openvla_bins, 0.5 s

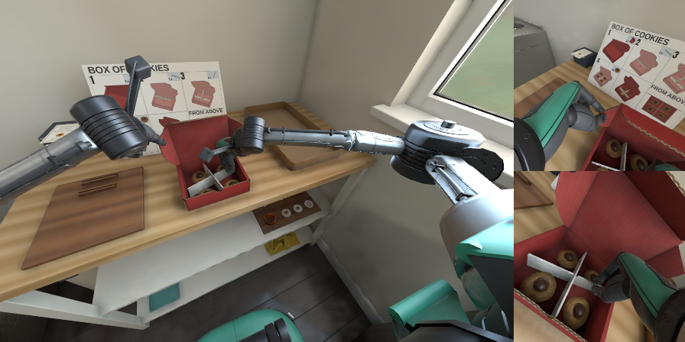R -99 -13 555, -10 65 76, -57 -66 49, 0, tips 15 37 125, 17 50 125, 6 44 65, -10 41 58, -21 40 53. L -249 -74 432, 17 9 98, 96 22 -19, 0, tips 15 -39 124, 17 -51 125, 7 -45 63, -10 -43 56, -22 -42 51. Base. Camera 431, 5 -71 -70

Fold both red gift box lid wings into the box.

128 129 128 128 133 133 0 128 128 128 128 128 128 128 128 128 127 129 127 128 128 128 128 128 128 128 128 128 0 128 128 128 128 128 128 128 128 128 128 128 128 128 128 128 128 128 128
